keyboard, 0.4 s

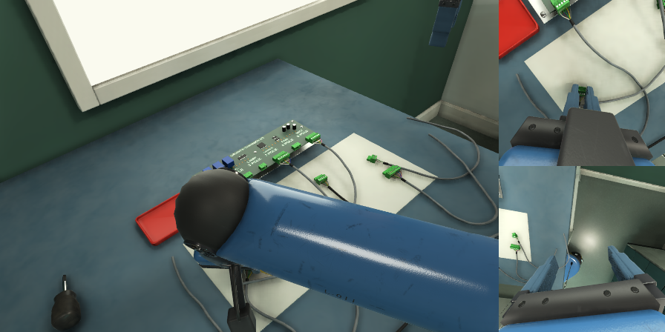R 360 284 682, -1 100 1, 52 0 85, 94. L -42 441 279, 4 94 35, 99 0 -10, 15. Camera 459, -6 67 74, 100 9 0

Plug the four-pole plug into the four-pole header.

L> r6 x15
